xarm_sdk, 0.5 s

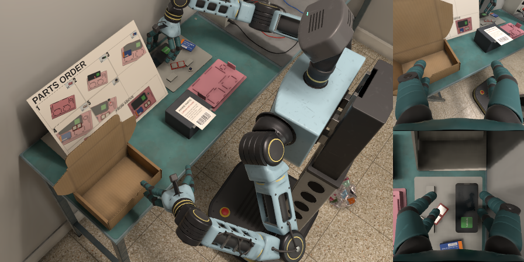R 595 -28 69, 4 42 -91, 100 -10 0, 75, tips 19 -46 131, 19 45 131, -19 45 131, -19 -46 131. L 252 404 152, 68 -47 -56, -56 -83 2, 112, tips 19 66 131, 19 -66 131, -19 -66 131, -19 66 131. Base. Camera -27 799 1247, 24 -45 -86, -83 -56 6
right.set_servo_cartesian([594.7, -27.9, 69.2, 179.9, -24.8, 84.4])
right.set_gripper_position(574)
right.move_thumb(18.6, -46.3, 130.9)
right.move_index(18.6, 45.4, 131.2)
right.move_middle(-18.6, 45.4, 131.2)
right.move_ring(-18.6, -45.8, 131.4)
left.set_servo_cartesian([252.0, 404.0, 152.1, 177.7, -55.7, -31.9])
left.set_gripper_position(850)
left.move_thumb(18.6, 66.1, 131.0)
left.move_index(18.6, -66.2, 131.0)
left.move_middle(-18.6, -66.2, 131.0)
left.move_ring(-18.6, 66.1, 131.0)
base.move(0.0, 0.0, 0.0)

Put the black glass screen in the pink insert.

right.set_servo_cartesian([609.3, -27.8, 27.2, 180.0, -24.8, 83.9])
right.set_gripper_position(545)
right.move_thumb(18.6, -44.5, 130.9)
right.move_index(18.6, 43.8, 131.2)
right.move_middle(-18.6, 43.8, 131.2)
right.move_ring(-18.6, -44.3, 131.4)
left.set_servo_cartesian([252.2, 404.0, 152.1, 177.7, -55.7, -31.9])
base.move(0.0, -0.1, 0.0)
